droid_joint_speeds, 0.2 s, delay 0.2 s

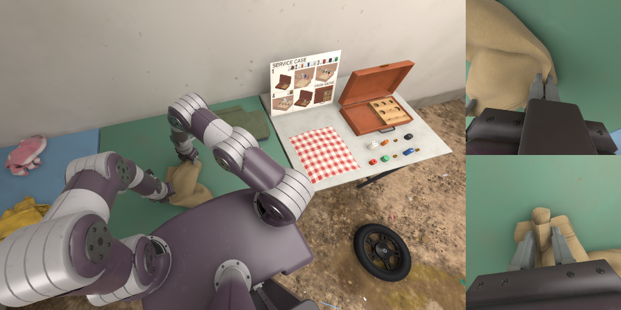R joints -26 78 -6 87 -1 21 -100, 465 7 48, 1 0 -100, -79 -61 0, 30. L joints -7 10 95 69 -6 -3 -168, 331 156 58, 16 -3 -99, 0 100 -3, 7. Torso joints 820. Base. Camera 2 -24 896, 42 -19 -89, -40 -92 0

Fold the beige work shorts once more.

[0.00, -0.05, 0.00, 0.04, 0.00, 0.02, 0.00, 0.68, 0.00, 0.00, 0.00, 0.00, 0.00, 0.00, 0.00, 0.94, 0.000, 0.000, 0.000, 0.00]
